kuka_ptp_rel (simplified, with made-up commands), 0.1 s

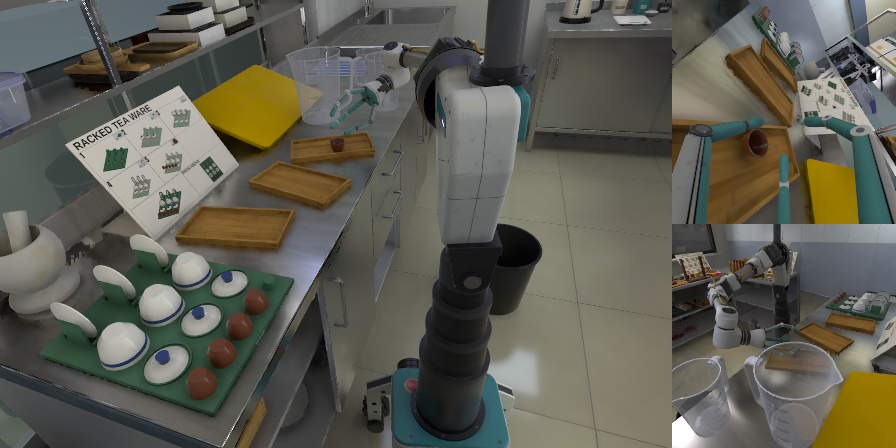R joints 127 122 -114 75 142 -87 -28, 317 -643 948, 68 65 -34, 72 -51 47, 69, tips 0 -41 200, 35 20 200, -35 20 200. Torso joints 338. Base. Camera 147 618 1475, 13 -80 -59, -99 -10 -9

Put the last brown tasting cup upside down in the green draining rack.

PTP_REL {A1 1.67, A2 -0.78, A3 -2.86, A4 -1.73, A5 0.24, A6 -0.45, A7 -1.79}
GRIP(71.3)
